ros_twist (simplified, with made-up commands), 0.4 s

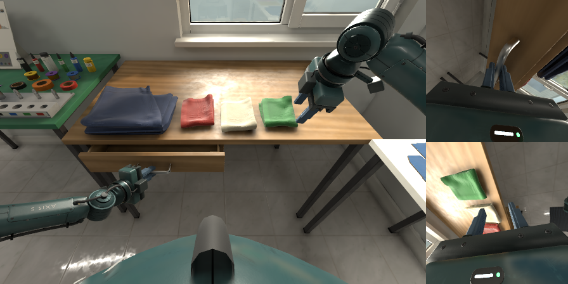R 511 -232 939, 35 6 -94, -93 10 -34, 50. L 497 219 679, 82 -34 -46, 49 1 87, 12. Base. Head 0 46. Camera 110 0 1228, 70 0 -72, 0 -100 0

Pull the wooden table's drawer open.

right_twist: {linear: {x: 0.000, y: 0.000, z: 0.000}, angular: {x: 0.00, y: 0.00, z: 0.00}}
right_gripper: {position: 0.050}
left_twist: {linear: {x: -0.026, y: 0.000, z: 0.000}, angular: {x: 0.00, y: 0.00, z: 0.00}}
left_gripper: {position: 0.006}
cmd_vel: {linear: {x: 0.000, y: 0.000}, angular: {z: 0.000}}
head: {pan: 0.00, tilt: 0.00}
